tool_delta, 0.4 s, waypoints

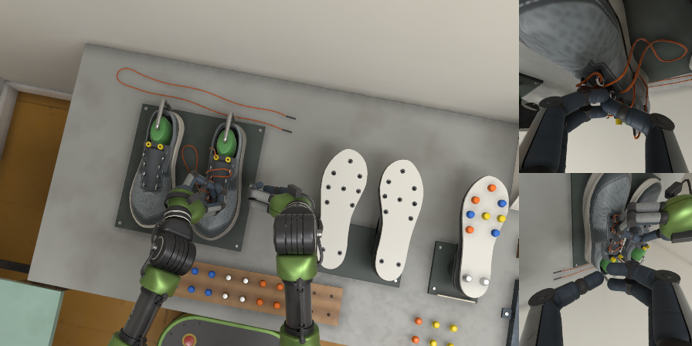R -16 1273 136, -56 71 42, -82 -55 -15, 3, tips 0 -11 130, 12 10 130, -12 9 130. L -122 1357 150, 52 73 45, -60 -6 80, 0, tips 0 4 129, 12 -4 132, -12 -3 131. Base. Camera 1452, -1 99 13, 100 1 0

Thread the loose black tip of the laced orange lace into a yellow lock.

R494493475483484531502t500499500i500500500m500500500 L494488500517490507500t500496497i500505497m500504498
